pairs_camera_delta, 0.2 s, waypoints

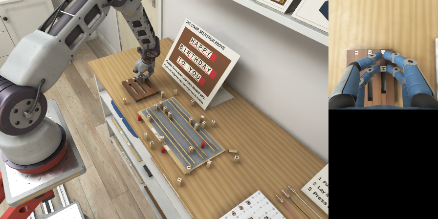R -118 -185 1274, -25 36 90, 85 -37 38, 1, tips 18 -9 145, 18 8 145, -18 12 147, -18 -14 146. Base. Camera 834, 1 -70 -72

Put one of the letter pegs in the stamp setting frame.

position x=+0 y=+1 z=+0 rotation rx=+0.0 ry=+0.3 rz=+0.4 grip=+15 thumb thumb_x=+0 thumb_y=-7 thumb_z=+1 index index_x=+0 index_y=+8 index_z=+2 middle middle_x=+0 middle_y=+5 middle_z=+0 ring ring_x=+0 ring_y=-3 ring_z=+0 | base forward=+0 left=+0 turn_left=+0.0
